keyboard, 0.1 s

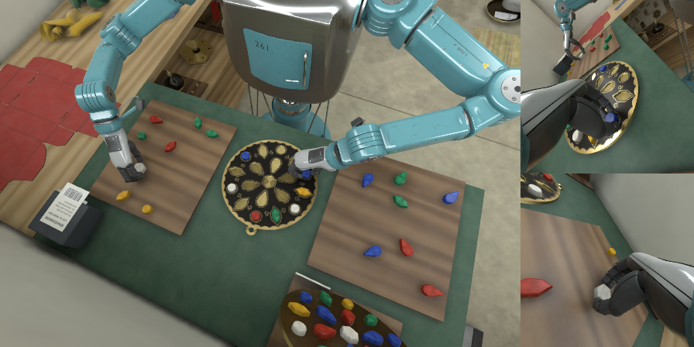R -406 705 333, 0 100 0, 13 0 -99, 35, tips 15 21 124, 21 72 125, 4 71 125. L 77 709 306, 0 100 0, 100 0 -9, 19, tips 16 -29 124, 22 -63 125, 4 -63 125. Base. Camera 732, -7 92 39, 100 7 0

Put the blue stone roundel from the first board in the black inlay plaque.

R> x7 index 0 -1 0 middle 0 -1 0 L> z4 index 0 -1 0 middle 0 -1 0
